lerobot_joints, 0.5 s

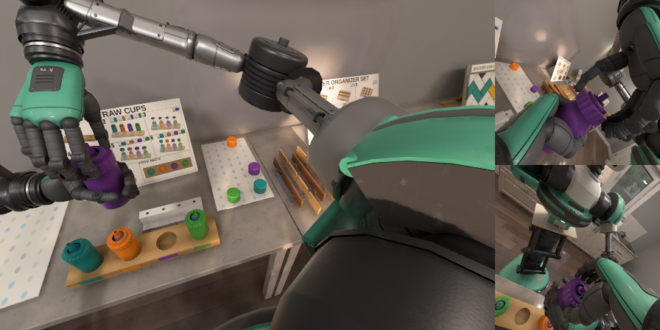R joints 93 27 -74 77 129 -106 -86, 414 -56 395, -2 4 -100, -84 54 4, 59, tips 15 9 125, 21 83 125, 4 83 125, -13 85 122, -27 85 109. L joints 54 16 -52 68 134 -87 7, 385 -63 336, -94 -34 -4, -34 94 3, 12, tips 15 -27 122, 21 -59 124, 5 -48 122, -12 -55 120, -28 -69 108. Torso joints 388. Base. Head -44 42. Camera 67 -58 612, 52 -52 -68, -70 -72 1
{"right_j1.pos": 93.3, "right_j2.pos": 27.4, "right_j3.pos": -74.2, "right_j4.pos": 77.2, "right_j5.pos": 129.2, "right_j6.pos": -106.4, "right_j7.pos": -85.9, "right_grip.pos": 61, "right_thumb_x.pos": 14.7, "right_thumb_y.pos": 8.9, "right_thumb_z.pos": 124.6, "right_index_x.pos": 21.3, "right_index_y.pos": 82.6, "right_index_z.pos": 125.4, "right_middle_x.pos": 4.1, "right_middle_y.pos": 83.2, "right_middle_z.pos": 125.2, "right_ring_x.pos": -12.5, "right_ring_y.pos": 85.0, "right_ring_z.pos": 121.9, "right_little_x.pos": -27.3, "right_little_y.pos": 84.6, "right_little_z.pos": 109.1, "left_j1.pos": 54.0, "left_j2.pos": 16.2, "left_j3.pos": -52.0, "left_j4.pos": 67.6, "left_j5.pos": 134.3, "left_j6.pos": -86.6, "left_j7.pos": 6.6, "left_grip.pos": 12, "left_thumb_x.pos": 15.5, "left_thumb_y.pos": -27.1, "left_thumb_z.pos": 122.0, "left_index_x.pos": 21.3, "left_index_y.pos": -59.3, "left_index_z.pos": 123.7, "left_middle_x.pos": 5.1, "left_middle_y.pos": -48.5, "left_middle_z.pos": 122.0, "left_ring_x.pos": -12.0, "left_ring_y.pos": -54.6, "left_ring_z.pos": 120.0, "left_little_x.pos": -27.5, "left_little_y.pos": -69.4, "left_little_z.pos": 108.5, "t1.pos": 387.7, "forward.pos": 0.0, "left.pos": 0.0, "turn_left.pos": 0.0, "pan.pos": -44.3, "tilt.pos": 42.5}

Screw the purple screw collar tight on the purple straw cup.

{"right_j1.pos": 93.4, "right_j2.pos": 26.1, "right_j3.pos": -74.2, "right_j4.pos": 76.0, "right_j5.pos": 128.7, "right_j6.pos": -108.5, "right_j7.pos": -88.2, "right_grip.pos": 39, "right_thumb_x.pos": 15.3, "right_thumb_y.pos": 20.8, "right_thumb_z.pos": 123.6, "right_index_x.pos": 21.2, "right_index_y.pos": 74.2, "right_index_z.pos": 124.9, "right_middle_x.pos": 4.0, "right_middle_y.pos": 78.5, "right_middle_z.pos": 124.9, "right_ring_x.pos": -12.5, "right_ring_y.pos": 75.3, "right_ring_z.pos": 121.9, "right_little_x.pos": -27.3, "right_little_y.pos": 77.6, "right_little_z.pos": 109.2, "left_j1.pos": 54.7, "left_j2.pos": 15.6, "left_j3.pos": -52.2, "left_j4.pos": 66.3, "left_j5.pos": 134.2, "left_j6.pos": -87.9, "left_j7.pos": 6.3, "left_grip.pos": 0, "left_thumb_x.pos": 18.2, "left_thumb_y.pos": -52.8, "left_thumb_z.pos": 114.1, "left_index_x.pos": 20.7, "left_index_y.pos": -47.2, "left_index_z.pos": 120.0, "left_middle_x.pos": 4.4, "left_middle_y.pos": -45.5, "left_middle_z.pos": 120.2, "left_ring_x.pos": -11.7, "left_ring_y.pos": -51.8, "left_ring_z.pos": 119.0, "left_little_x.pos": -26.8, "left_little_y.pos": -68.0, "left_little_z.pos": 108.4, "t1.pos": 387.7, "forward.pos": 0.1, "left.pos": 0.0, "turn_left.pos": 0.0, "pan.pos": -44.2, "tilt.pos": 42.5}
